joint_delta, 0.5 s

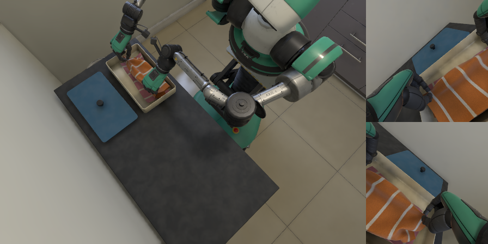R joints 98 96 -94 118 72 -50 26, 477 -396 62, -1 0 -100, 100 5 -1, 0, tips 16 40 122, 16 55 124, 6 45 63, -10 43 56, -22 42 51. L joints 97 -6 -92 85 50 -88 90, 475 -185 65, -1 0 -100, -100 4 1, 0, tips 16 -41 122, 17 -56 124, 7 -45 63, -10 -43 56, -22 -42 51. Torso joints 188. Base. Camera 675 260 936, -22 -26 -94, -78 63 1

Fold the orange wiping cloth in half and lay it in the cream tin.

R468429474425464557523500t500505498i501496498m500500500r500499500l501499501 L448494492428450552461500t500497499i501505498m500500500r500500500l501501500 B500500500
